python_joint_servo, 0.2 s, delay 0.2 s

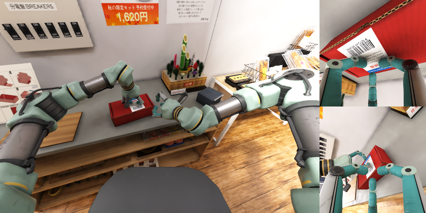R joints 100 29 -118 131 23 -73 -54, 535 8 133, 77 53 -34, -28 -19 -94, 24, tips 0 -20 133, 17 10 133, -18 10 133. L joints 83 30 -76 92 -148 107 141, 623 145 78, 38 -2 -93, -41 89 -18, 30, tips 0 23 133, 20 -11 133, -20 -12 133. Torso joints 257. Base. Head 0 42. Camera 109 -1 499, 74 0 -67, 0 -100 0
right.servo_j([1.753, 0.512, -2.057, 2.289, 0.399, -1.267, -0.940])
right.gripper.move(0.024)
right.move_thumb(0.000, -0.020, 0.133)
right.move_index(0.017, 0.010, 0.133)
right.move_middle(-0.018, 0.010, 0.133)
left.servo_j([1.456, 0.523, -1.330, 1.602, -2.589, 1.871, 2.468])
left.gripper.move(0.030)
left.move_thumb(0.000, 0.023, 0.133)
left.move_index(0.020, -0.011, 0.133)
left.move_middle(-0.020, -0.012, 0.133)
torso.move(0.257)
base.move(0.000, 0.000, 0.000)
head.move(-0.002, 0.731)

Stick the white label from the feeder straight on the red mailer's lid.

right.servo_j([1.759, 0.523, -2.063, 2.287, 0.392, -1.250, -0.945])
right.move_index(0.018, 0.011, 0.132)
left.servo_j([1.462, 0.522, -1.330, 1.604, -2.586, 1.878, 2.468])
